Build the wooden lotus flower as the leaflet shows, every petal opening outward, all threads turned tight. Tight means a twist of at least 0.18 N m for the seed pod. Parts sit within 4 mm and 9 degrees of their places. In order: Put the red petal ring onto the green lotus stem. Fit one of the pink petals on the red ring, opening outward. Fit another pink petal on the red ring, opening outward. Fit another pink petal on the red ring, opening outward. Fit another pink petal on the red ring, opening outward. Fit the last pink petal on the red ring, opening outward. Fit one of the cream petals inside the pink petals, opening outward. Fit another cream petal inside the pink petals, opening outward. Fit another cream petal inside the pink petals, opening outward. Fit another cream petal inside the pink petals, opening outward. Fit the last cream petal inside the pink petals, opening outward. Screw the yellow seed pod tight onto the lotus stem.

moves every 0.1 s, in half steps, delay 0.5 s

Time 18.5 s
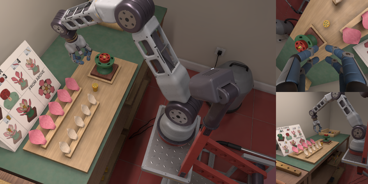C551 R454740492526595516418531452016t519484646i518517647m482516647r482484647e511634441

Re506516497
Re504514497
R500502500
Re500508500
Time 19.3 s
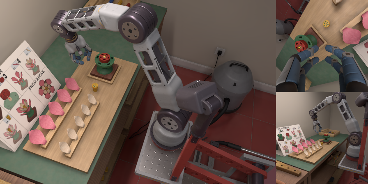C551 R454740492526595516418531452016t519484646i518517647m482516647r482484647e514642438

R484488491501516496500
R466500480504534489500
R449518469505550485500
R434540462504562479500
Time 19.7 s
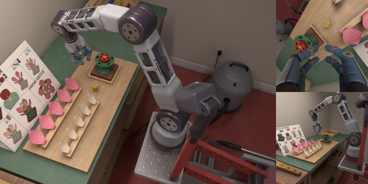C551 R454740492526595516418531452016t519484646i518517647m482516647r482484647e514642438

R429548461504568477500
R432556462501566475500
R441552467500560480500
R452548473497548484500
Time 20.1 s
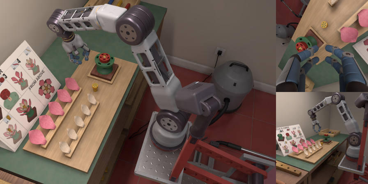C551 R450739489533593513413536466016t519484647i518517647m482516647r482484647e505648440

R464542480496536489500
R477538486497524493500
R486532492499514496500
R493520497500508498500
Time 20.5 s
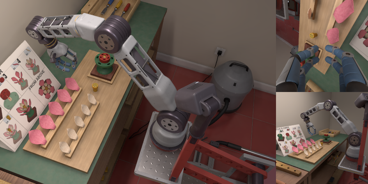C551 R437748481550586496414550507016t519484646i518517647m482516647r482484647e486667446

R498510498
hold
hold
hold
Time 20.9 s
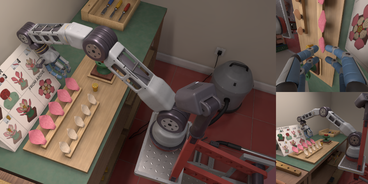C551 R430756476554582482422557525016t519484646i518517647m482516647r482484647e479678450

hold
hold
hold
R508510498
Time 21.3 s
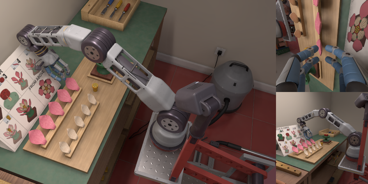C551 R430758476554582481423557527016t519484646i518517647m482516647r482484647e479679450

R517522495
R523530492
R522532490t500502500i500498500m500498500r500502500
R521530492t500505500i500495500m500495500r500505500
R517526495i500495500m500495500r500505500
R510514498t500505500i500494500m500495500r500505500
R504506499t500505500i500494500m500495500r500505500
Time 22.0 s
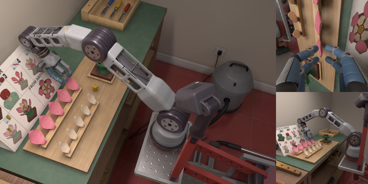C551 R433762475554582481423557527016t519484647i518517647m482516647r482484647e480677450

Rt500499500i500494500m500495500r500505500
Rt500499500i500494500m500494500r500501500
Rt500504498i500496498m500497498r500504498
R500502498500498500500t500511496i500490495m500491495r500512494
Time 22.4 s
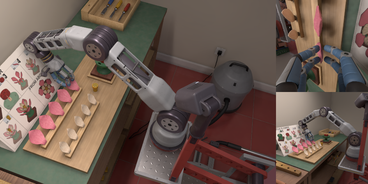C551 R436767474554582481423557527007t519489647i518512647m482512647r482488647e481676449

Rt500515494i500484491m500484491r500520490
Rt500515493i500481489m500481490r500522489
R498494500m500482491r500521490
R498482500i500481490r500520490
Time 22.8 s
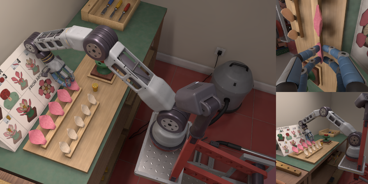C551 R436767474554582481423557527003t519488647i518507648m482508647r482489647e481675449

R496464503
R496452503
R509442515500510502500
R529430537500524502500
